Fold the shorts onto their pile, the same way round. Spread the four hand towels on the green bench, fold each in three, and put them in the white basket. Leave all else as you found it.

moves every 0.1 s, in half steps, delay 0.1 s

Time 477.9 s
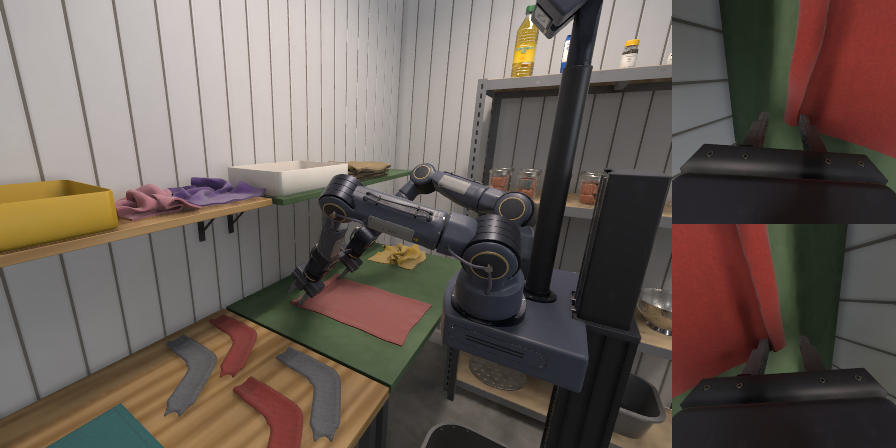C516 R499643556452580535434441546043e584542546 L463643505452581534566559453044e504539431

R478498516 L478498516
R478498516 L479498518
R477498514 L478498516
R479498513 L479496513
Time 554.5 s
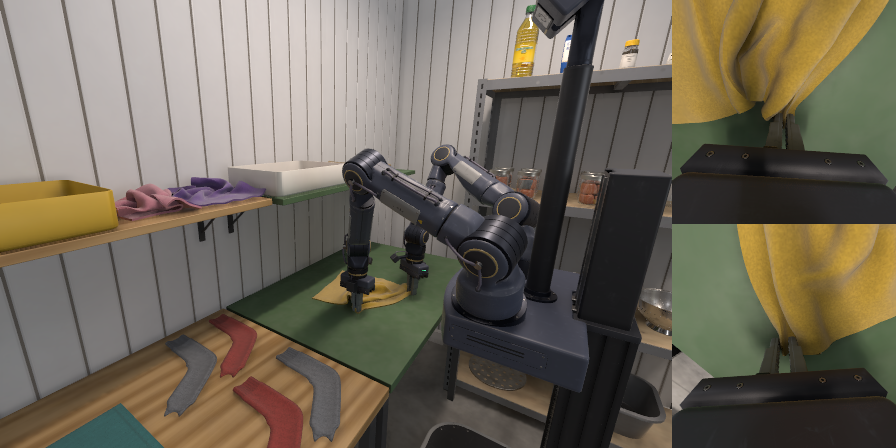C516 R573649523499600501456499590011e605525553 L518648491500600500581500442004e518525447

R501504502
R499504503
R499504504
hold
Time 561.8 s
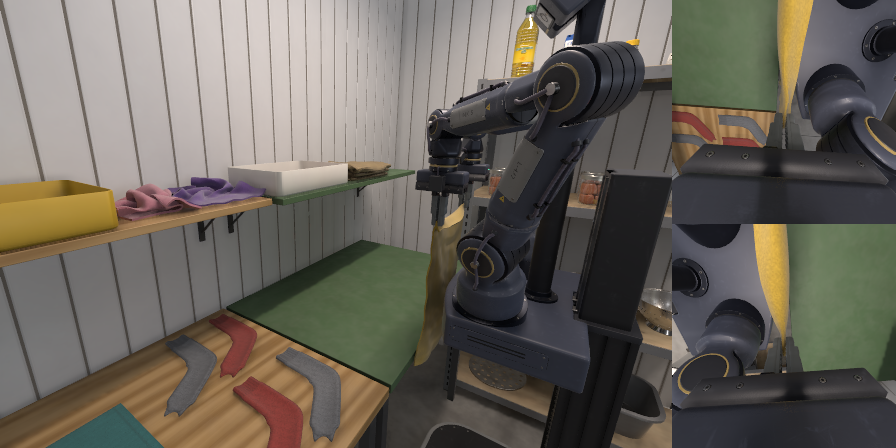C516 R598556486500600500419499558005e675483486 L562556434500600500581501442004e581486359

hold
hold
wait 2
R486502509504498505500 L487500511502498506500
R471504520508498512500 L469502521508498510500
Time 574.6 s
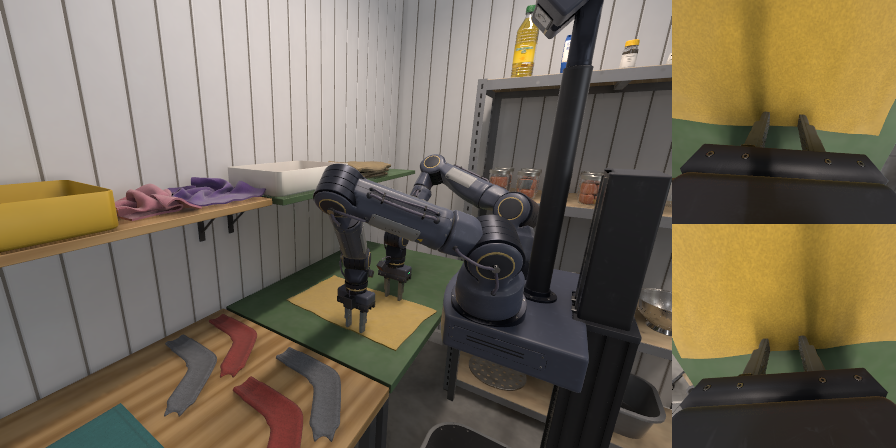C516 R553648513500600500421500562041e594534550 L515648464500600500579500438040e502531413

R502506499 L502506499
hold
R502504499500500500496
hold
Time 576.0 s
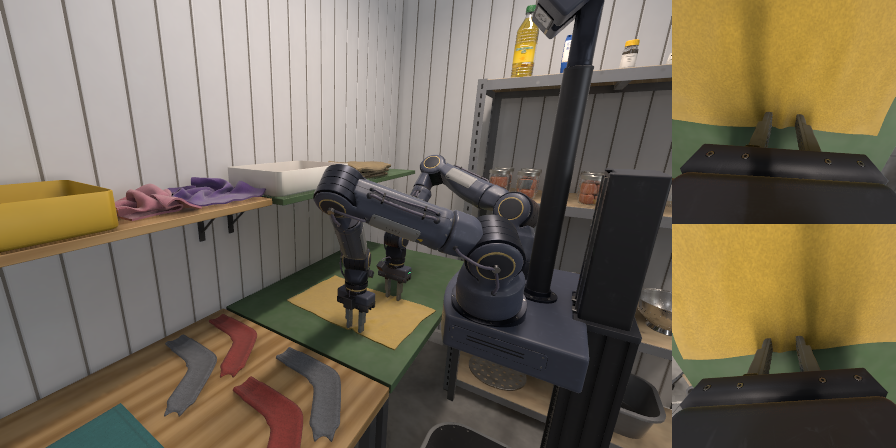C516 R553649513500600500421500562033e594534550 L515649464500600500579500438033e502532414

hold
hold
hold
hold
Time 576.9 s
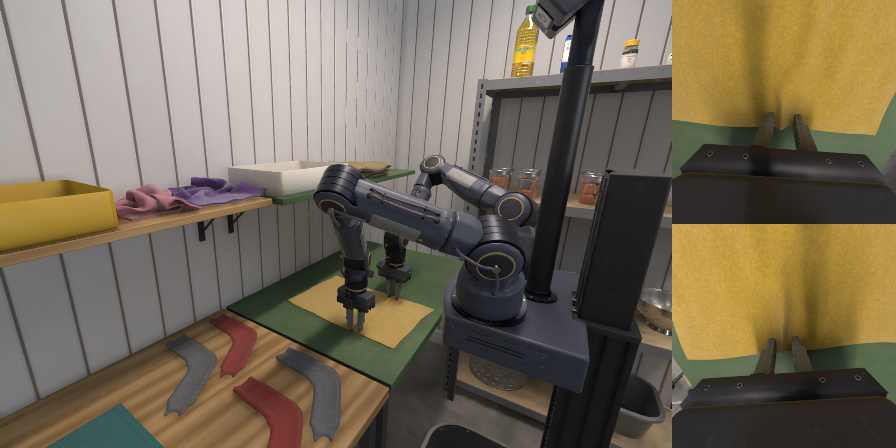C516 R553649513500600500421500562021e593534550 L515649464500600500579500438022e502532414

hold
hold
R502506499500500500494 L501504497500500500493
hold
R502504499
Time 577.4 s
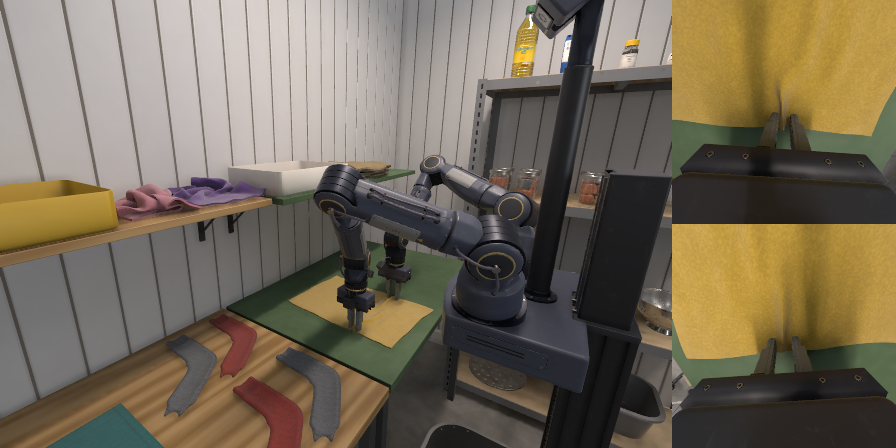C516 R553649513500600500421500562021e593534550 L515648464500600500579500438016e502532414

hold
R502504499500500500494 L501504497500500500494
hold
hold
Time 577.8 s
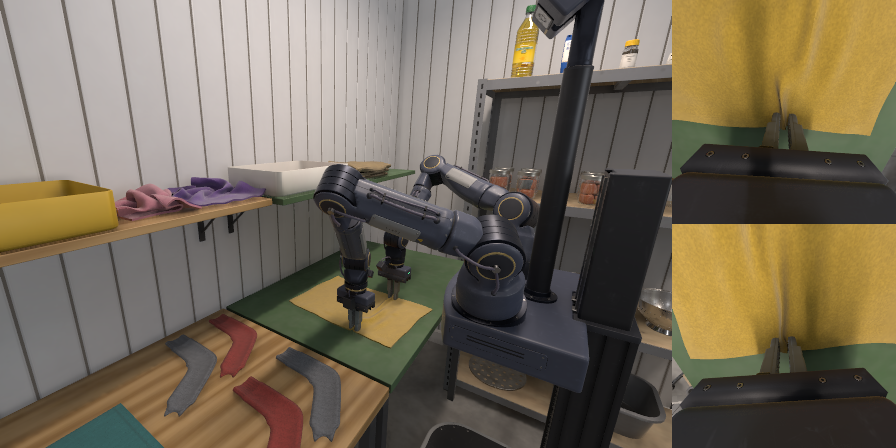C516 R553649513500600500421500562011e593534550 L515649464500600500579500438011e502532414

hold
R503504501500500500495 L500504500500500500496
hold
R501506502
hold
R501504502
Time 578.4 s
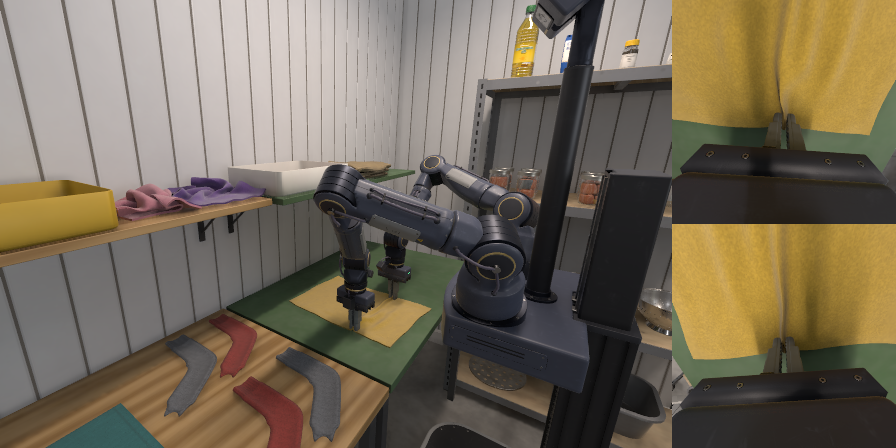C516 R553649513500600500421500562006e594534551 L515649464500600500579500438007e501532414

R501504502501500502490
hold
hold
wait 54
R499492503503500503500 L498492501503500503500
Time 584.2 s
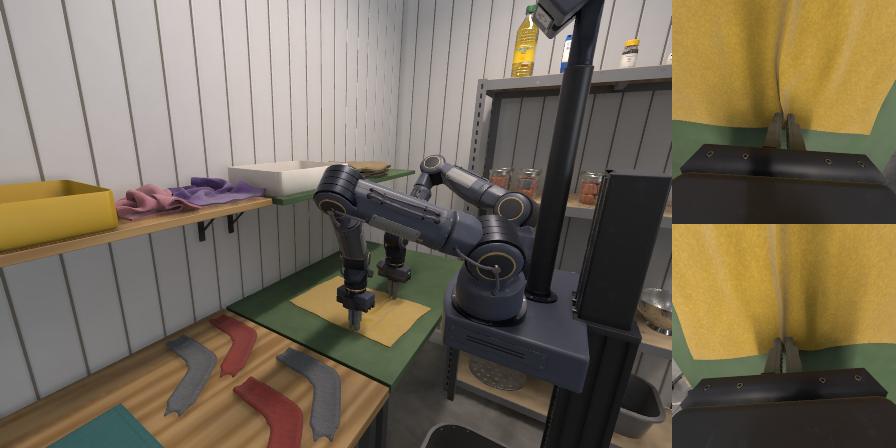C516 R553649513500600500421500562004e594534551 L515649464500600500578500438007e501532414

R496476506506500506500 L496476501506500506500
R491456510510500511500 L490456508510500511500
R485440511511500515500 L486440513512500517500
R482436515512500517500 L480436517512500517500
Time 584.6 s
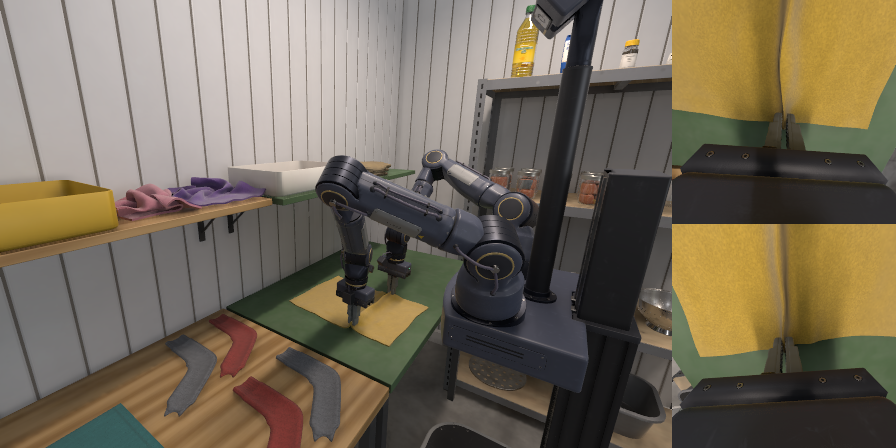C516 R551642515494600505422492562004e595529549 L513642466494600505578508438006e503527412

R477438518514500516500 L477436518514500516500
R470442523515500518500 L470440523515500518500
R465444529516500522500e518464490 L465444529516500522500e516468486
R460446532518500521500e516472492 L460448532516500522500e513476489
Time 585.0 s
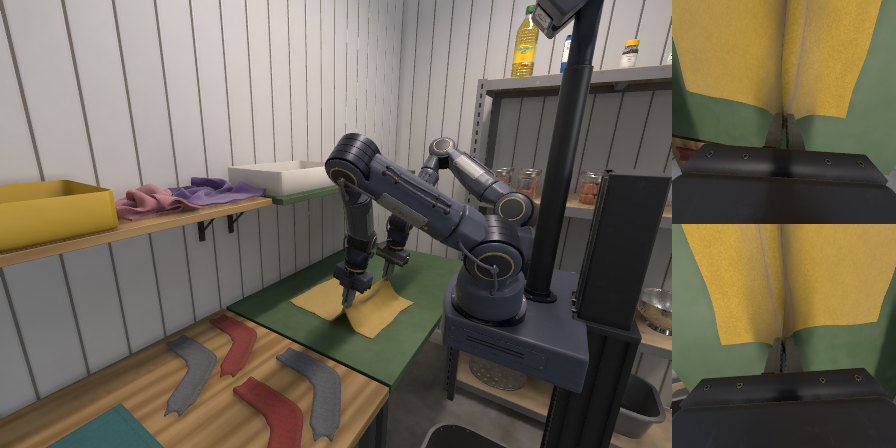C516 R546630519482597514424477560004e599518546 L507630470481597515576524440006e508516409

R458450533518500521500 L458450533517500520500
R456452534518500521500 L457452536518500521500
R459452535518500521500 L458452533518500521500
R461450534516500522500 L460450532516500522500
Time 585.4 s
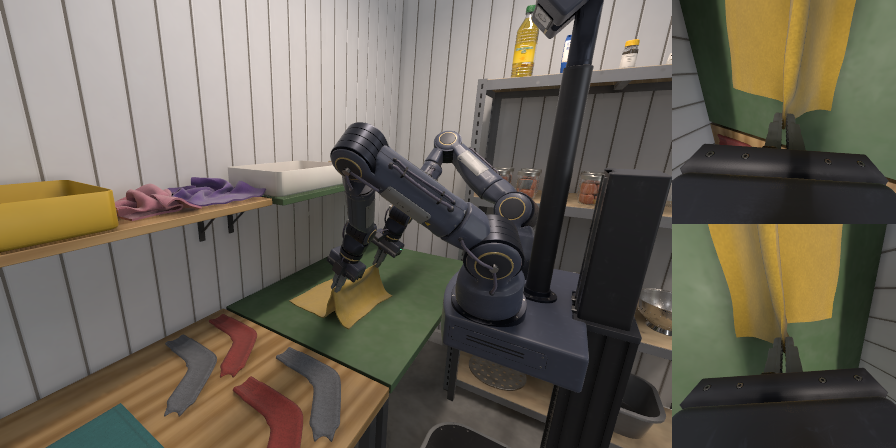C516 R536618527466590527429456556004e602512543 L497618478466590528570544444006e512510407

R463448529515500520500 L463448529515500520500
R474456522514500516500 L474456523514500516500
R484468514511500513500 L483470512511500513500
R492484507507500508500 L491484505
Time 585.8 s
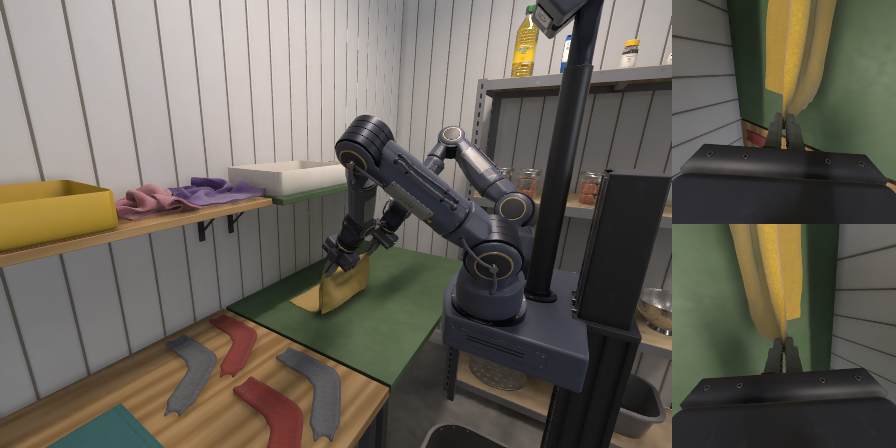C516 R530610532456583535435444551004e604508542 L491610483456583535565556449006e513508406

L499492503503500503500
R502498499501500502500
hold
hold
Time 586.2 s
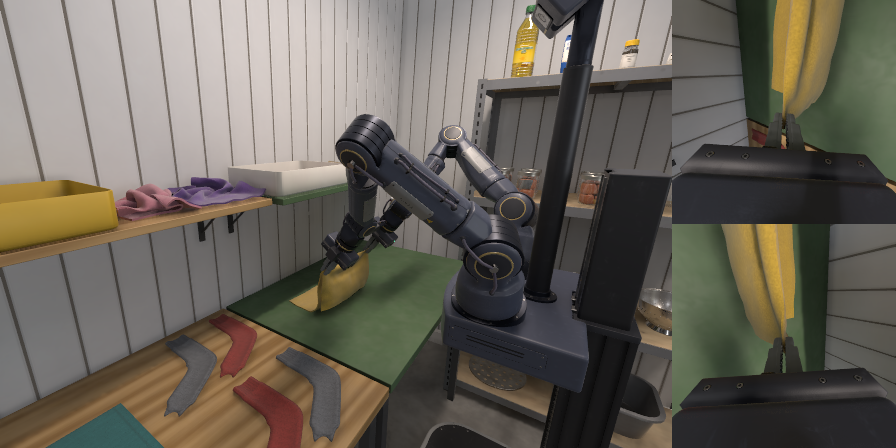C516 R529609532454581536436441550004e605508542 L490609483454581537564559450006e514508405

hold
R510504492 L510504492
R518508485 L518508485
R530512475 L530512475
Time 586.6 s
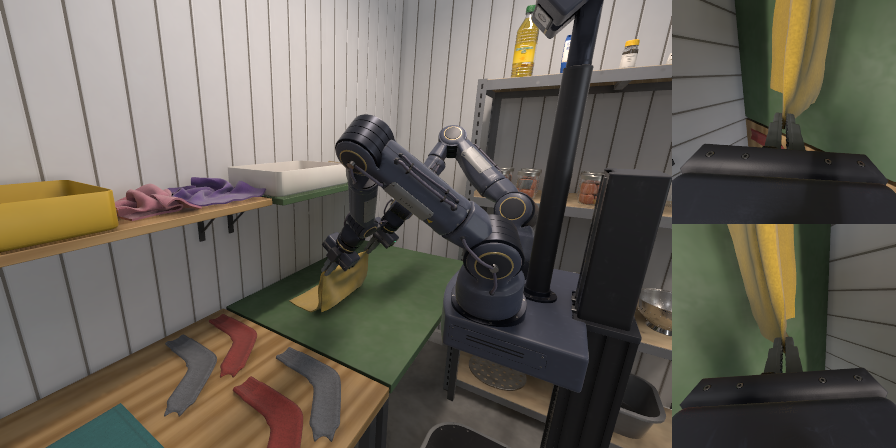C516 R531610531454581536436441550004e605508542 L492610482454581537564559450006e513508404

R538516468 L538516470499500503500
R541520465500500500500 L542518467498500501500
R544522466499502496500 L542522467497500497500
R542520467496502495500 L542522467496500495500
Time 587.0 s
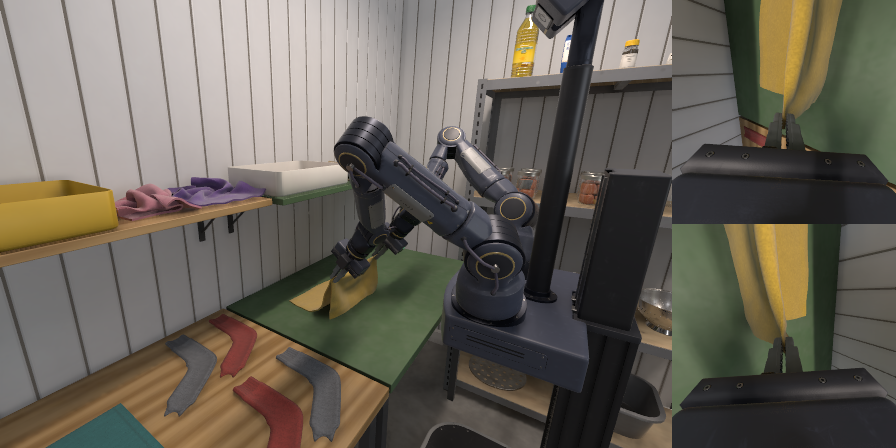C516 R538613525454581536436442550004e604509542 L499613477454581536564558449006e513509403

R542520467496500493500 L544522466496500495500
R542524469496500493500 L544524466494500494500
R542528469494500494500 L542528467494500494500
R538532470494500494500 L537532471494500494500
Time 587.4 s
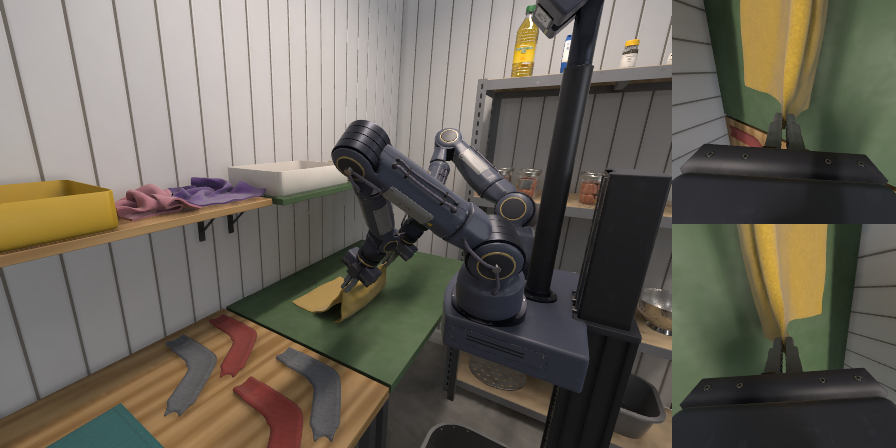C516 R546618519458584534434446553004e601510542 L508618470458584533566554447006e512510403

R537536471494500494500 L537536471493500492500
R533540474495500491500 L533538474495500491500
R533544474495500491500e476542517 L533542474495500491500
R532544476493500492500e480544515 L532544475494500494500
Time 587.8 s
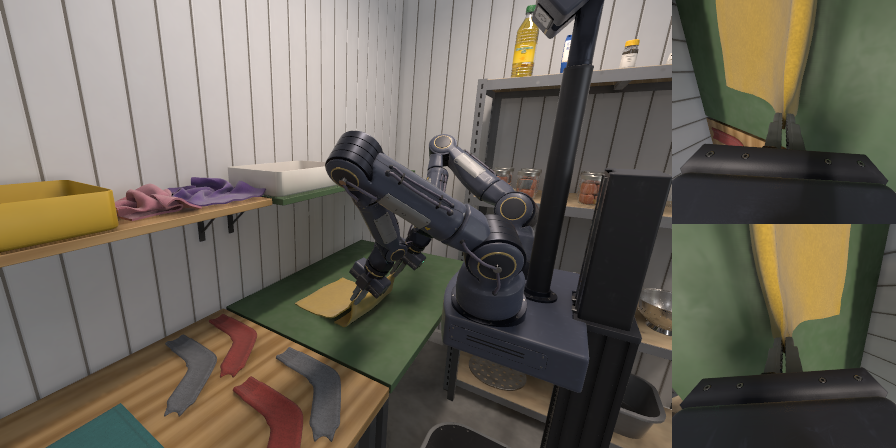C516 R553626513463588530431452555004e597516543 L515626464462588530569548445006e508515404

R530544477494500494500 L532544476494500494500
R528544478494500494500 L528544478494500494500
R528546478496500493500 L526546478493500492500
R527548480495500491500 L526548478493500492500
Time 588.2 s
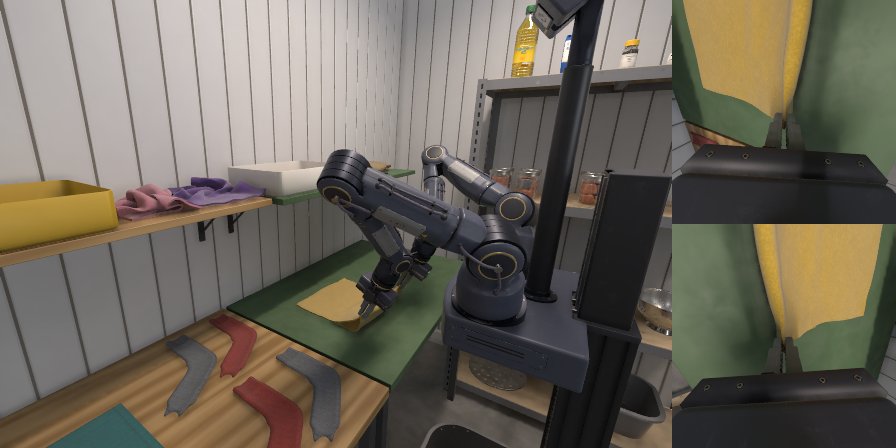C516 R559635508467591526429458557004e592525545 L520636460467591526571542443006e504524406

R525546481493500492500 L525546481496500493500
R520538485 L520538485496500495500
R515528489497500497500 L515528489497500497500
R508514493
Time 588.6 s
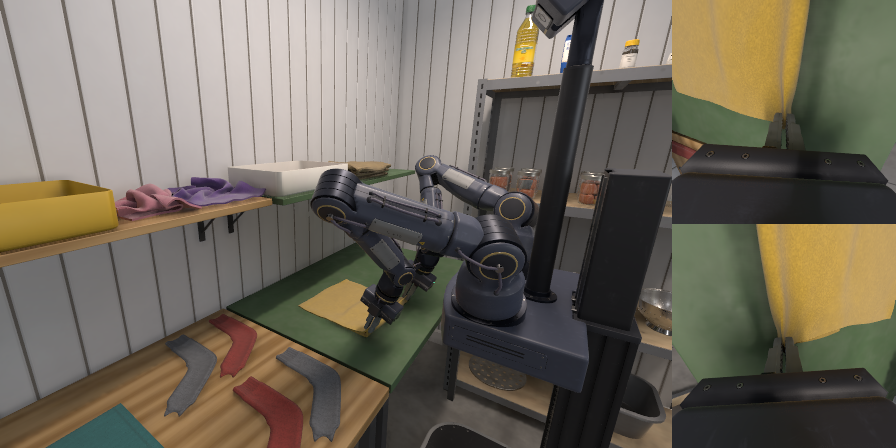C516 R563645505471593523427463558004e588534547 L525644456471593523573537442006e500533408

L505504496
hold
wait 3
R503500501
hold
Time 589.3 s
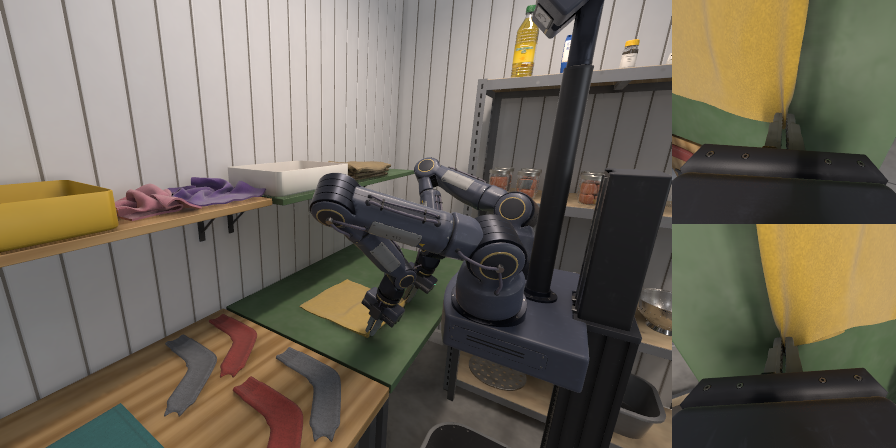C516 R564646504472593523427464558004e587536547 L525646456471593522573536442006e500536408

hold
R500502500
hold
hold
R504498499499498498510 L502498499499498498506
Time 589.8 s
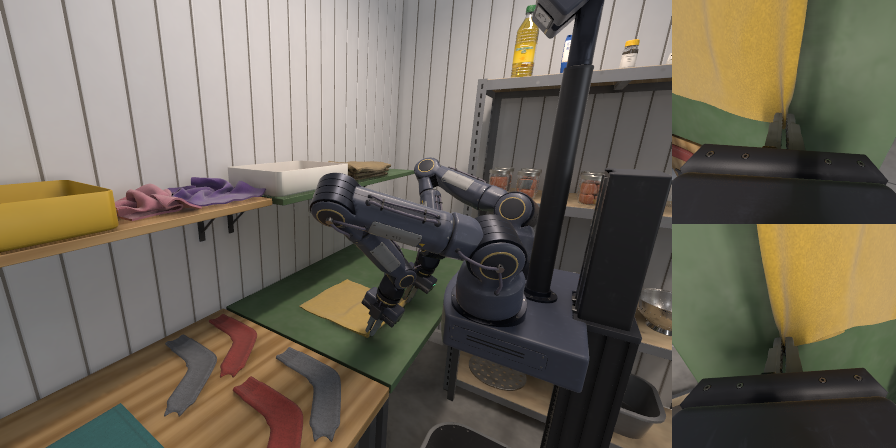C516 R564646505472593523427464558004e587537547 L525646456471593522573536442006e500536408

R504496499499498498529 L502496499499498498527
R504488499 L504488499
R503476497497500497531 L504478499499500496537
R502462499494498494500 L500462500496500493500
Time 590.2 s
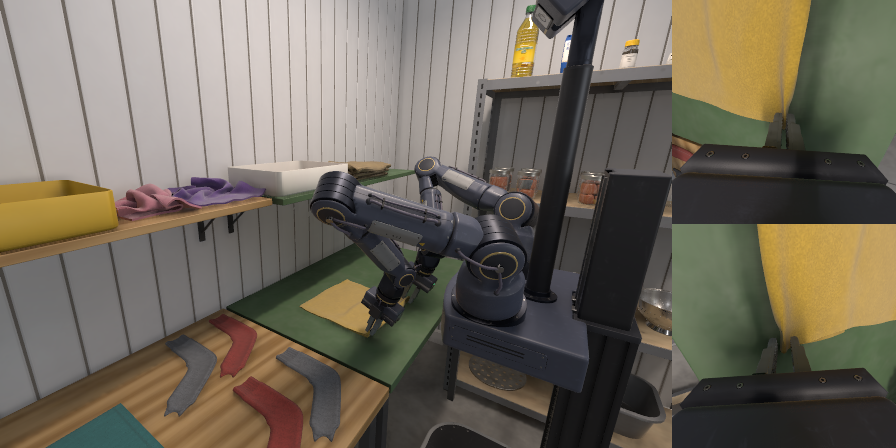C516 R564644505472594522426465558033e589533546 L526644456472594522574535442012e501532407

R497454503492500490512 L494452502490500491533
R487458513491500486500 L487456511489500487500e537424504
R474470517489500485506 L475470521489500485510e530442507
R463478523489500487500 L465480529489500487500
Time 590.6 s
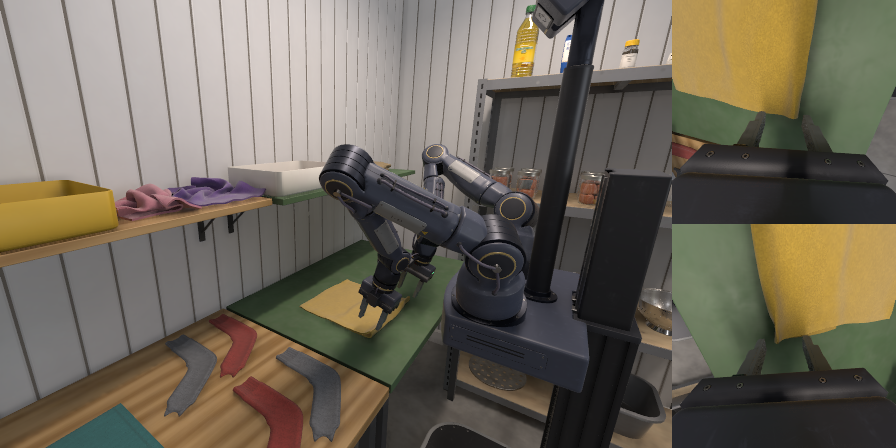C516 R563637506479596517424473559052e594523545 L524637456478596516576527441052e506520408

R459484529490502489505 L460484532492500488505
R460490531490502491500 L460490531492500490500
R461492528491500492506 L460492531493502492506
R459494529492500490500 L460494532492502490500
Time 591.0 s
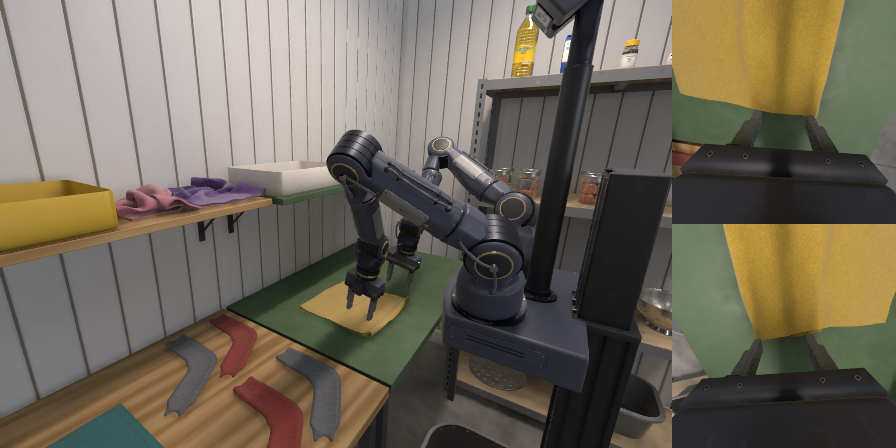C516 R555633511487599510423484561063e597518545 L516633463487599510578516439063e509515410

R461498528492500490506 L460498531492500490506
R459504529492500490500 L460504531492500490500
R463510529492500490506 L462510530492502490506
R463516529492500490500e487550517 L462516530492502490500
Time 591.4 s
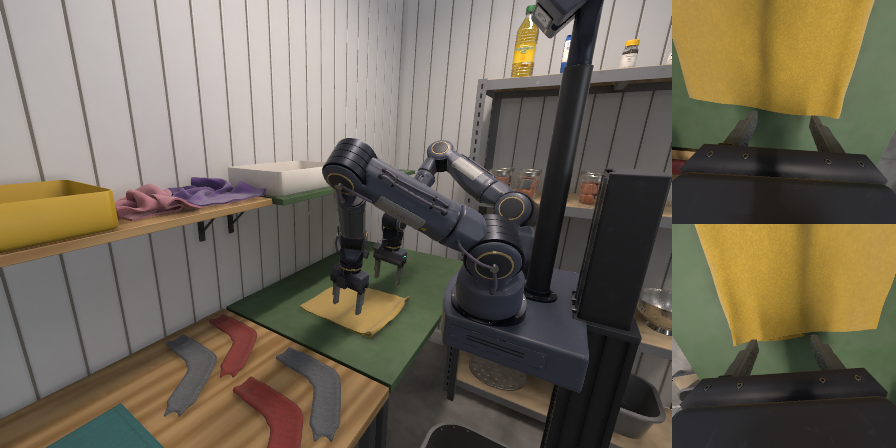C516 R546633517495600504422493562075e597522547 L507633469494600504578507438075e506520411

R465520527493502492503 L465520527493500492503
R471522520494502494500 L474520522494500494500
R481516513496500495500 L482516515496500495500
R494508506 L492508507
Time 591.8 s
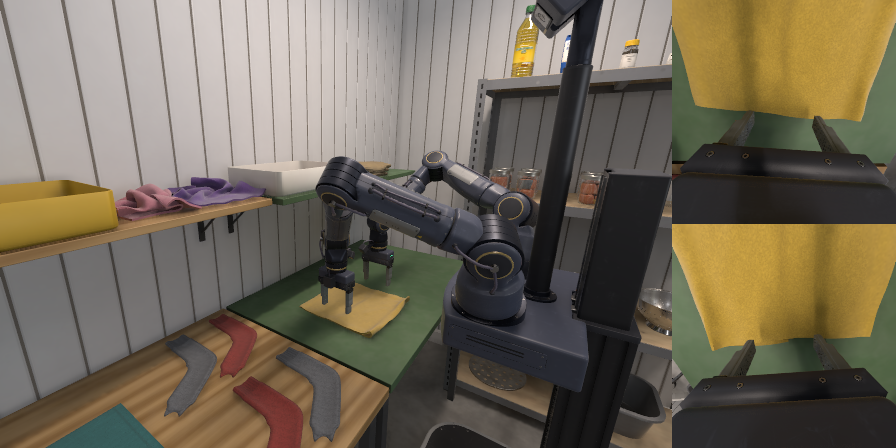C516 R538637523501600499422502563084e594531550 L500637475501600499578498437084e503529415

L498502501
hold
hold
R498506501 L501506497
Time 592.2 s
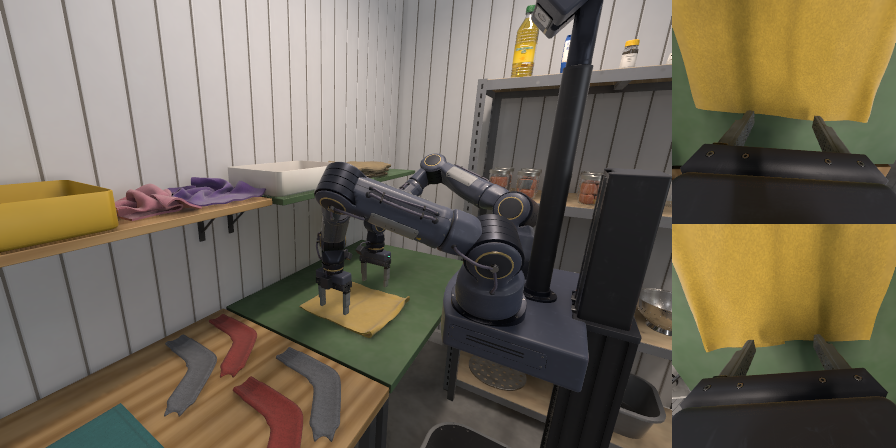C516 R537638524503600498422503563084e594533550 L498638476502600498578497437084e502531416

R498516501 L501516497
R498526501 L500528500498500501500
R500532500 L500532500
R500530500 L503528501
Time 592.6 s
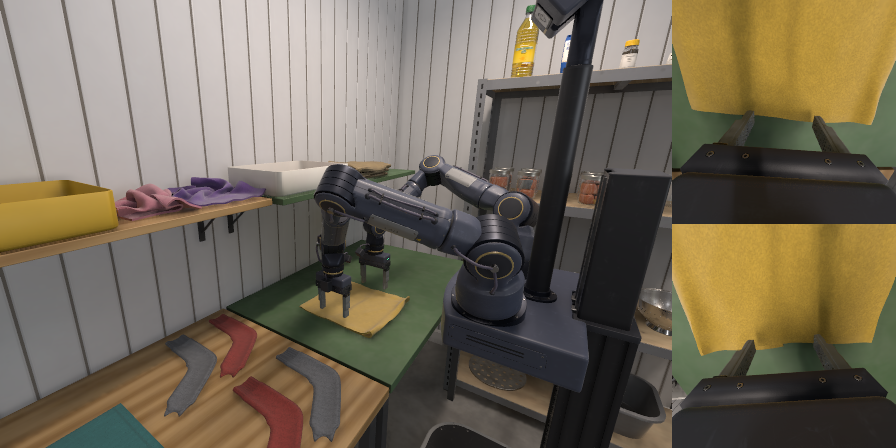C516 R537642524503600498422503562084e592535550 L498642476502600498578497437084e502533417

R502520499 L502520499
R501510497 L502512499
R502502499 L502502499
hold
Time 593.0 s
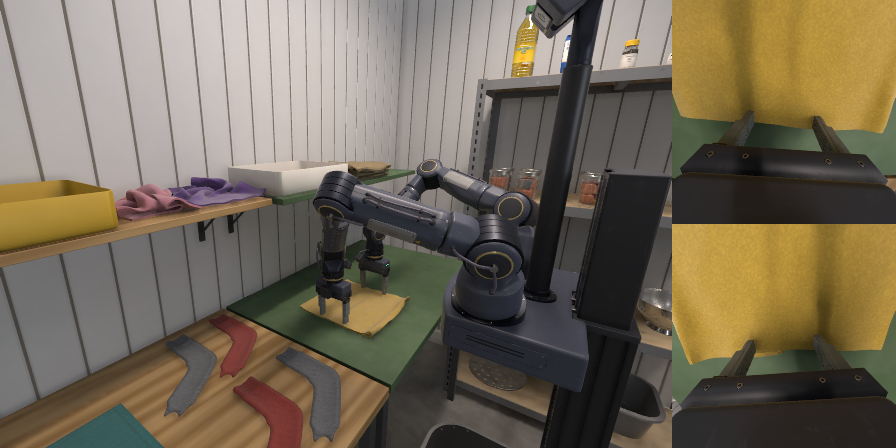C516 R537646524503600498422503562084e591538550 L498647476502600498578497437084e501536419

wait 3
R501498497
hold
hold
R502498499
hold
hold
R502500499 L502500499
R502504499 L502504499
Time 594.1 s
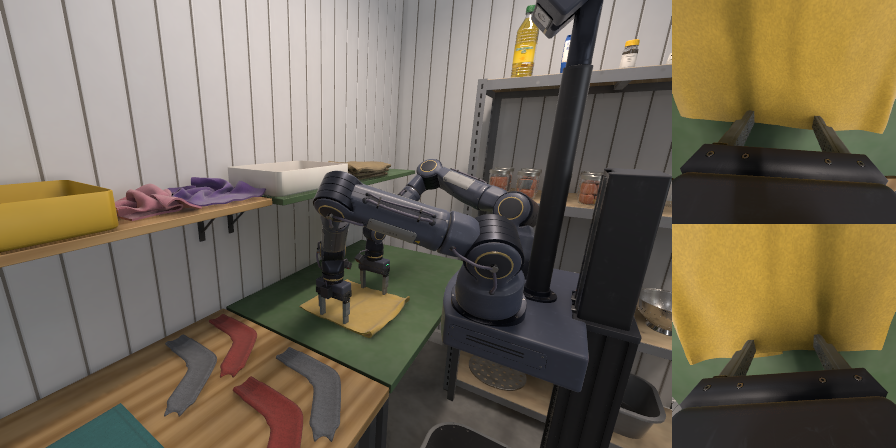C516 R537646524502600498422503563084e591538550 L498647476502600498578497437084e501536419

R502506499 L502506499
R502506499 L502506499
R502506499 L501506497
R502508499 L501508497
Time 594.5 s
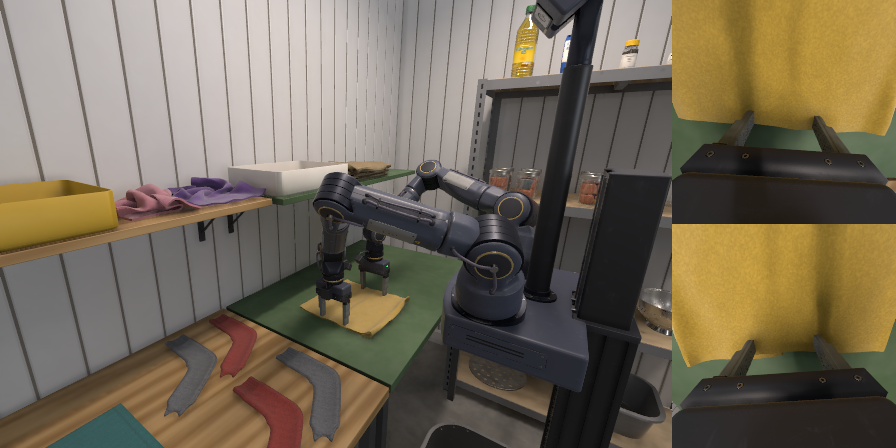C516 R537648524503600498422503563084e590539550 L498648476502600498578497437084e501536419

R502506499 L502508499
R502506499
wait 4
R502506499500500500490 L501506497500500500490
hold
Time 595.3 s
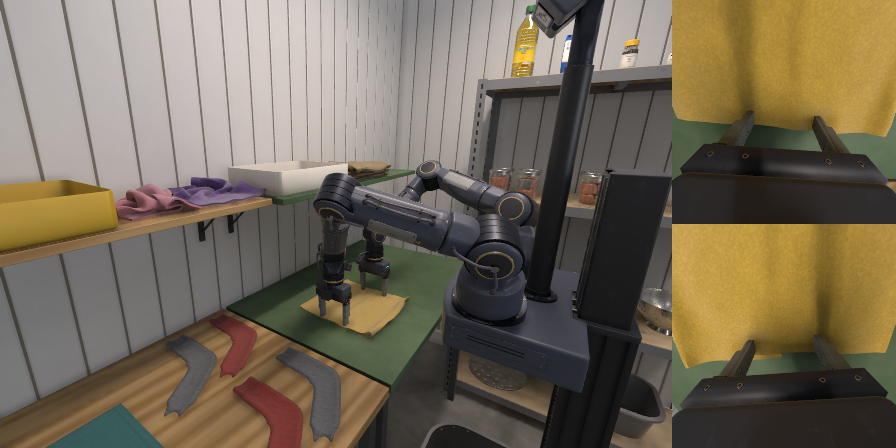C516 R537648524502600498422503563084e590539550 L498648476502600498578497437084e501537420

R502506499500500500490 L501504497500500500490
hold
R502504499 L501506497499500498490
R502504499500500500490 L502506499499500498490
R502506499500500500490 L502506499499500498490
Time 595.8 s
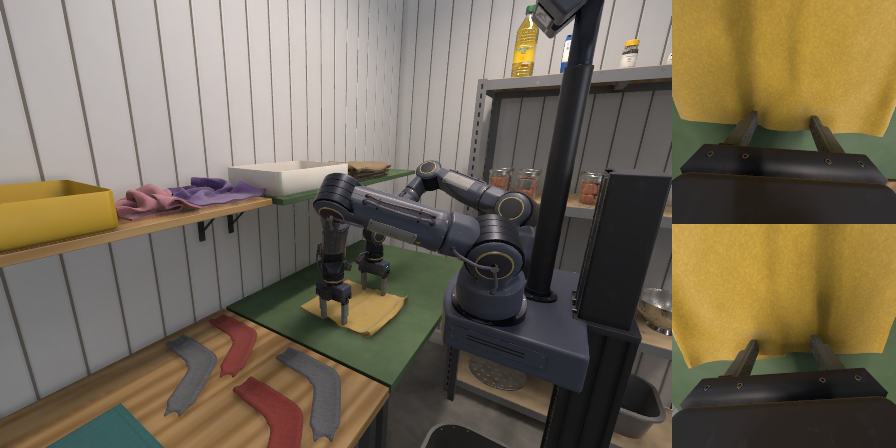C516 R537648524503600498422503563075e590539550 L498648476502600498578497437075e501537420

R502506499500500500490 L501504497500500500490
R502504499499500498490 L503504497500500500490
R502504499499500498490 L503506497497500499490
R502506499500500500490 L503506497497500499490
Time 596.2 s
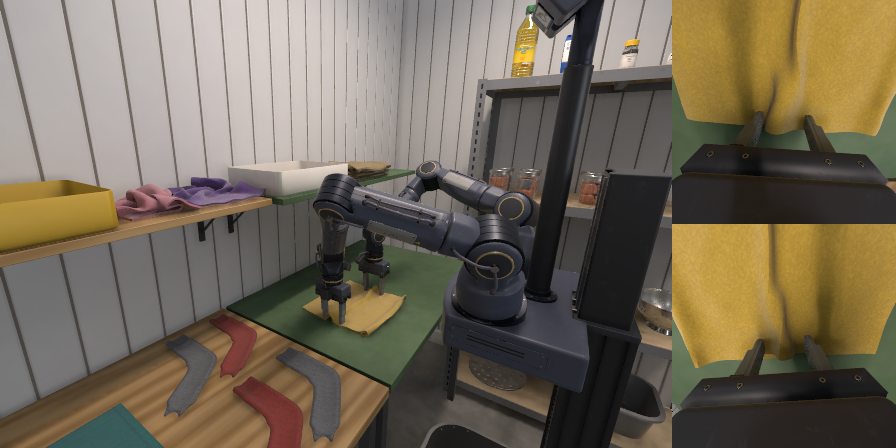C516 R537648524503600498422504563056e590540550 L498648476503600498578496437056e501537419

R502506499500500500490 L501506497499500498490
R502504499497500499490 L501506497499500498490
R503506501497500499490 L501506497497500499490
R503506501499500498490 L501504497497500499490
